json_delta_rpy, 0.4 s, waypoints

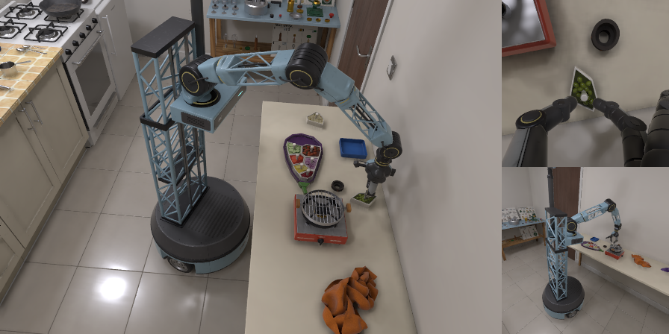R 855 32 92, -2 5 -100, -11 99 6, 27, tips 0 -27 176, 30 125 157, 0 24 178, -30 124 157. Base. Camera 732 -1133 1278, -24 65 -72, 92 40 5

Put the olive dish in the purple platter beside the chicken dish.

{"arm": {"position": {"x": 3.1, "y": -0.8, "z": -3.7}, "rotation": {"roll": -0.3, "pitch": -0.4, "yaw": 0.0}, "thumb": {"thumb_x": 0.0, "thumb_y": 0.4, "thumb_z": 0.4}, "index": {"index_x": 0.0, "index_y": -0.1, "index_z": 0.1}, "middle": {"middle_x": 0.0, "middle_y": -0.3, "middle_z": -0.4}, "ring": {"ring_x": 0.0, "ring_y": -0.5, "ring_z": 0.4}}}
